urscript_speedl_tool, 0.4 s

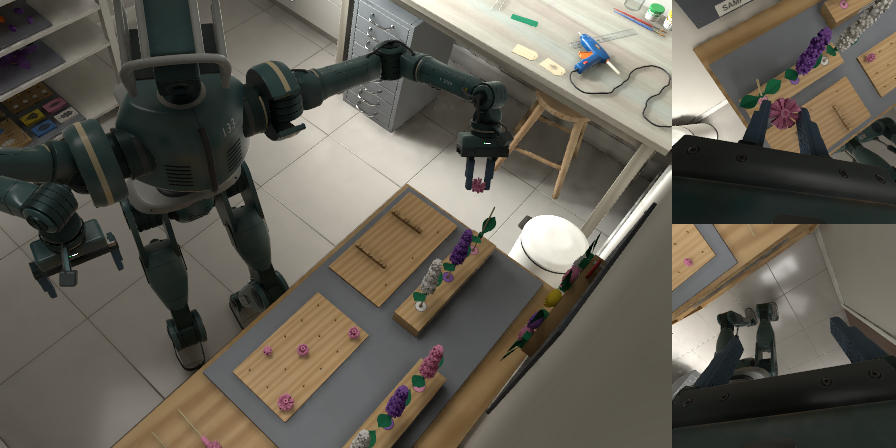R -374 984 553, 0 100 0, -86 0 -52, 110. L 425 1088 902, 3 85 -53, -100 0 -5, 33. Base. Camera 1369, 7 82 58, 100 -8 0

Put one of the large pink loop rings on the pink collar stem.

speedl(in_tool([0.000, 0.000, 0.000, 0.00, 0.00, 0.00]), a=5) # right
rq_move(0) # right
speedl(in_tool([0.000, -0.015, -0.004, -0.01, 0.02, 0.00]), a=5) # left
rq_move(185) # left
set_base([0.000, 0.000, 0.000])
